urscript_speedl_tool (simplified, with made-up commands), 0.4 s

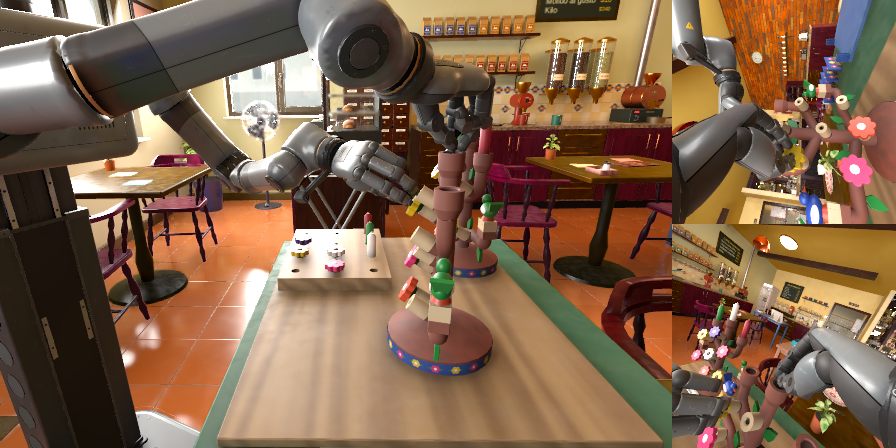R 149 52 489, 30 83 47, 82 -47 31, 0, tips 14 45 121, 24 51 125, 6 53 123, -13 41 61. L 103 143 565, 85 48 -21, -2 42 91, 9, tips 17 -34 124, 25 -59 125, 6 -60 124, -13 -40 67. Base. Camera 369, -1 31 95, 100 2 0

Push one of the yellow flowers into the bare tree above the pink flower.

right: speedl(in_tool([0.000, 0.000, 0.000, 0.00, 0.00, 0.00]), a=5)
right: rq_move(255)
right: set_thumb([0.000, 0.000, 0.000])
right: set_index([0.000, 0.000, 0.000])
right: set_middle([0.000, 0.000, 0.000])
right: set_ring([0.000, 0.002, -0.009])
left: speedl(in_tool([-0.002, -0.003, -0.029, 0.03, -0.02, 0.01]), a=5)
left: rq_move(227)
left: set_thumb([-0.002, 0.003, 0.000])
left: set_index([0.001, 0.002, -0.001])
left: set_middle([0.000, 0.000, 0.000])
left: set_ring([0.000, 0.000, 0.000])
set_base([0.001, 0.000, -0.002])
